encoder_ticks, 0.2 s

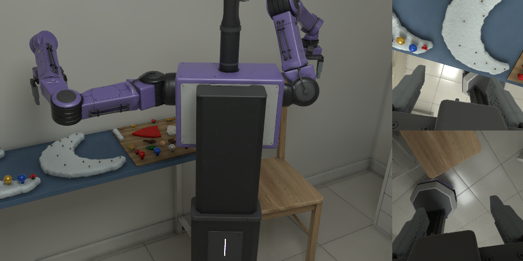R joints 160 -17 -29 108 47 -75 -14, 451 -349 343, 0 0 -100, 0 -100 0, 94. L joints 95 127 107 105 -36 -138 65, 201 648 324, 4 3 -100, 58 -82 0, 94. Torso joints 762. Base. Camera -1256 80 927, 89 2 -45, 2 -100 1
3873,1860,1723,3277,2586,1190,1883,94,3128,3498,3263,3239,1641,475,2785,94,762,0,0,2048

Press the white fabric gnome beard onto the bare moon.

3872,1860,1723,3277,2586,1190,1883,94,3194,3461,3240,3295,1692,428,2603,94,763,0,0,2048
